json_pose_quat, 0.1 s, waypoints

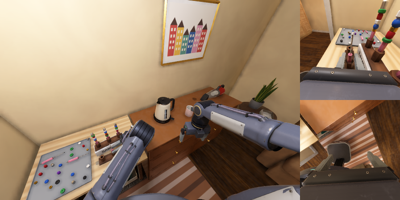R 364 -254 1063, 0 0 -100, 0 -100 0, 110. L 427 230 875, -39 87 -31, 91 41 0, 26. Base. Camera 60 -6 1567, 80 -4 -60, -5 -100 0
{"right": {"position": [0.364, -0.254, 1.063], "rotation": [0.002, 1.000, -0.001, 0.002], "gripper": 0.110}, "left": {"position": [0.427, 0.230, 0.875], "rotation": [0.491, -0.439, -0.681, -0.320], "gripper": 0.026}, "base": [0.000, 0.000, 0.000]}

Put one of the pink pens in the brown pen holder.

{"left": {"position": [0.428, 0.229, 0.874], "rotation": [0.491, -0.439, -0.682, -0.319]}, "base": [0.000, 0.000, -0.001]}
